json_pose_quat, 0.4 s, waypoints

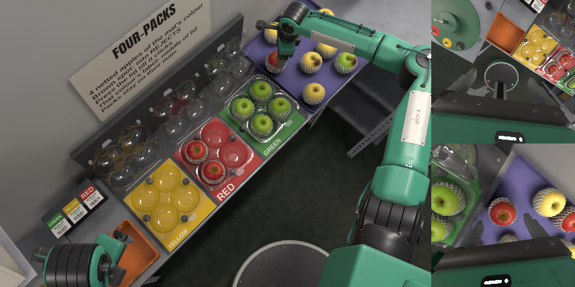R 465 -744 99, 7 -5 -100, 39 -92 8, 86. L 575 73 406, 0 0 -100, 0 -100 0, 110. Base. Camera 380 -12 1193, 13 -29 -95, -92 -40 0
{"right": {"position": [0.465, -0.744, 0.099], "rotation": [0.034, 0.979, 0.198, 0.029], "gripper": 0.086}, "left": {"position": [0.575, 0.073, 0.406], "rotation": [0.001, -1.000, 0.000, 0.001], "gripper": 0.110}, "base": [0.000, 0.000, 0.000]}

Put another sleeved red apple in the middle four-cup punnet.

{"right": {"position": [0.467, -0.746, 0.054], "rotation": [0.034, 0.979, 0.198, 0.032], "gripper": 0.080}, "left": {"position": [0.576, 0.073, 0.406]}}
